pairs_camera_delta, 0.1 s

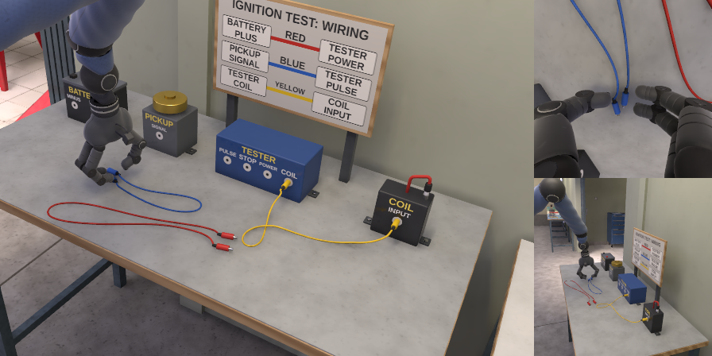R -356 -14 1328, -5 75 66, -72 43 -54, 34, tips 0 -29 158, 15 27 160, -15 27 160. Base. Camera 778, 8 -83 -55

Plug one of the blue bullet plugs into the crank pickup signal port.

position x=-2 y=+6 z=+3 rotation rx=+0.0 ry=-0.4 rz=-0.3 grip=-6 thumb thumb_x=+0 thumb_y=+5 thumb_z=+0 index index_x=+0 index_y=-4 index_z=+0 middle middle_x=+0 middle_y=-4 middle_z=+0 | base forward=+0 left=+0 turn_left=+0.0
